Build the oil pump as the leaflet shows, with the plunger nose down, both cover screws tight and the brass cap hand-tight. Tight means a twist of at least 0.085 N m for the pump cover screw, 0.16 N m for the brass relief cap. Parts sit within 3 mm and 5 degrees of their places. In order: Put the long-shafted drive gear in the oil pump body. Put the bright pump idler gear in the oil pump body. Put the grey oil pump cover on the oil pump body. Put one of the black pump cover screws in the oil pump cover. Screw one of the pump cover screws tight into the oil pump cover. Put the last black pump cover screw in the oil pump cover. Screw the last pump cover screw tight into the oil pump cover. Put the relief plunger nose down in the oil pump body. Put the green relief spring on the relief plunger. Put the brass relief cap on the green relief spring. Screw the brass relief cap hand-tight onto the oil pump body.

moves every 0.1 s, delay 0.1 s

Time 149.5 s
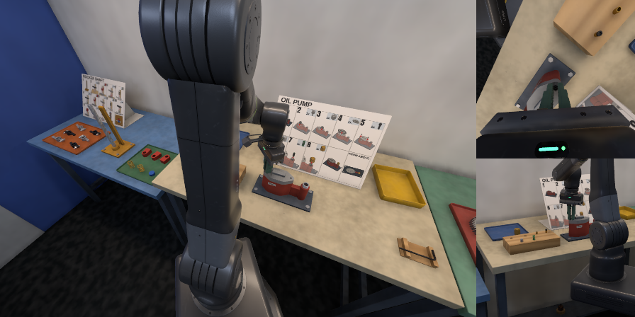C544 R524628366500600500479500598009e489509306

R500500499500556499500
R500500499500556499500
R499500499500556500500
R499500500500556500500
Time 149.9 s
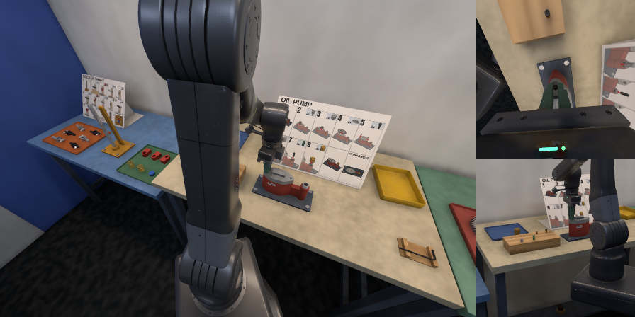C544 R524628366500600500557500582009e488509305

R499500500500556500500
R500500499500557500500
R500500499500553500500
R500500499500533500500
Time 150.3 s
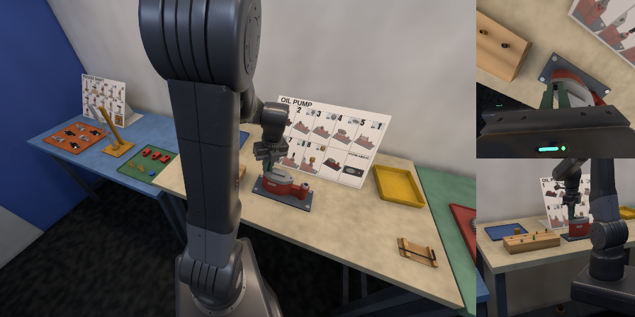C544 R524628366500600500599500513009e489509306

R500500499500513500500
hold
hold
R500500499500500500514
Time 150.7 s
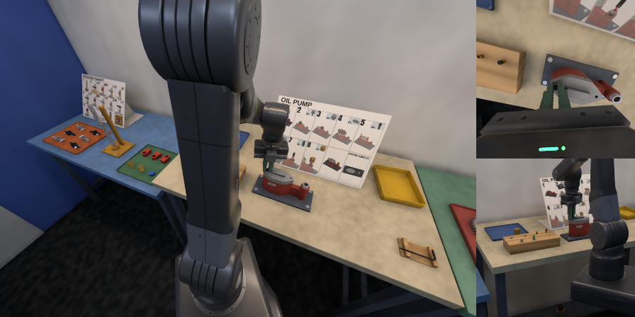C544 R524628366499600500600501493009e489509305

R500500499500500500505
hold
hold
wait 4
R500491500
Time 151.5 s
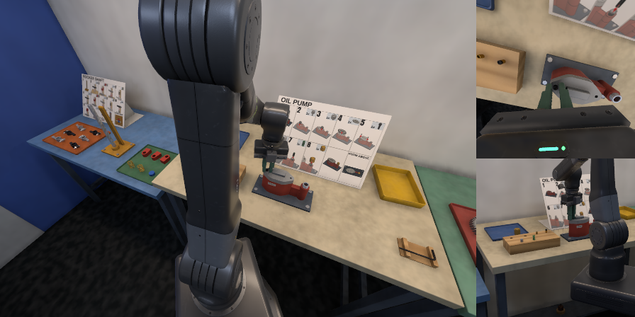C544 R524628366499600500600501493014e489509305

R499481500500498500500
R496473501500491500500
R492472503500482500500
R489483505500472500500
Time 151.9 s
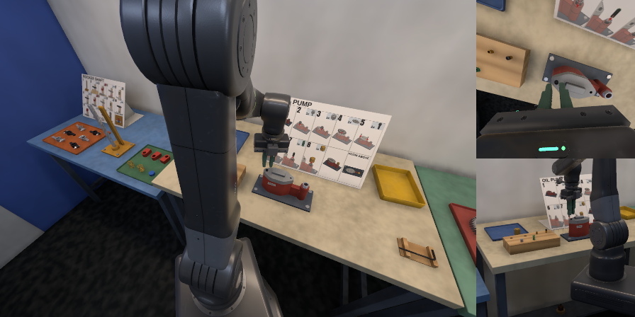C544 R523619367499600500600501503014e487508301

R486495507500464500500
R485501508500460500500
R484502508500460500500
R484502507500460500500
